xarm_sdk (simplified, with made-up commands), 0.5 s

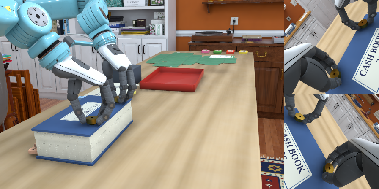R 569 -79 87, 0 -1 -100, 90 43 0, 18, tips 15 30 124, 24 63 125, 6 64 125. L 567 82 89, 1 -1 -100, -91 42 -1, 18, tips 15 -31 124, 24 -64 126, 6 -63 125. Base. Camera 865 -625 309, -30 91 -27, 95 31 -2
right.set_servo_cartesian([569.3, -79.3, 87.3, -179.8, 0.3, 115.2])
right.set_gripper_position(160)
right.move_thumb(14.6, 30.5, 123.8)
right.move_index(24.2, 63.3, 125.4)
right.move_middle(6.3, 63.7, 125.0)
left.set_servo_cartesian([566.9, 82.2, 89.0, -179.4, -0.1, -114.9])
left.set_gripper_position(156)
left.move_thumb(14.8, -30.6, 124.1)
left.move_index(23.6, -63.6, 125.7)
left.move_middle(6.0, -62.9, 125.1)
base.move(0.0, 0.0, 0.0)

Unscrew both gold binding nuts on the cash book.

right.set_servo_cartesian([569.8, -79.2, 86.6, -179.8, -0.2, 154.6])
right.set_gripper_position(29)
right.move_thumb(16.6, 44.8, 119.6)
right.move_index(22.7, 54.5, 122.8)
right.move_middle(6.3, 56.8, 122.3)
left.set_servo_cartesian([567.2, 80.8, 89.1, -180.0, -0.1, -74.9])
left.set_gripper_position(24)
left.move_thumb(17.4, -44.8, 120.0)
left.move_index(22.4, -56.2, 123.5)
left.move_middle(5.7, -56.2, 122.6)
